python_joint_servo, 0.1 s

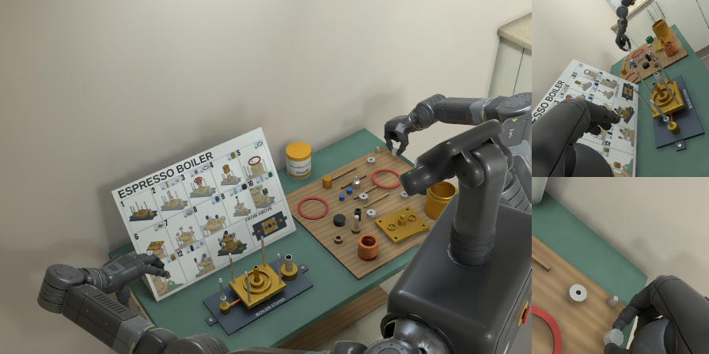R joints 59 84 -84 66 100 -26 -1, 424 -681 53, 0 0 -100, 94 -34 0, 5, tips 15 32 124, 16 61 125, 7 44 67, -10 40 59, -21 40 54. L joints 77 22 -43 30 101 -99 -88, 596 193 209, -4 -28 -96, 10 95 -28, 96, tips 15 12 123, 21 -106 124, 4 -106 125, -13 -107 122, -28 -104 102. Torso joints 292. Base. Camera -147 727 1281, 45 -60 -66, -83 -56 -6
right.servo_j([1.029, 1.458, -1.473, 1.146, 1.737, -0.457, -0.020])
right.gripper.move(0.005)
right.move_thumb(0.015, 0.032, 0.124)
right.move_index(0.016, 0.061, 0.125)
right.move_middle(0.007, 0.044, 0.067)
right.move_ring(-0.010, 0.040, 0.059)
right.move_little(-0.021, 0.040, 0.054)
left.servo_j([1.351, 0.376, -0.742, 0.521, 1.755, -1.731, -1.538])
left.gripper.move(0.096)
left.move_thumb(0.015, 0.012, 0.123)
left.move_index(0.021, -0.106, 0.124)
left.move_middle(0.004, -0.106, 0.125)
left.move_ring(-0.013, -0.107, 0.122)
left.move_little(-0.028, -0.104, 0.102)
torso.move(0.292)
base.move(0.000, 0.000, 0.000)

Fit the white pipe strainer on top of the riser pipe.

right.servo_j([1.029, 1.458, -1.473, 1.145, 1.739, -0.459, -0.022])
right.gripper.move(0.000)
right.move_thumb(0.016, 0.038, 0.122)
right.move_index(0.017, 0.054, 0.123)
right.move_middle(0.007, 0.044, 0.065)
right.move_ring(-0.010, 0.041, 0.058)
right.move_little(-0.021, 0.041, 0.052)
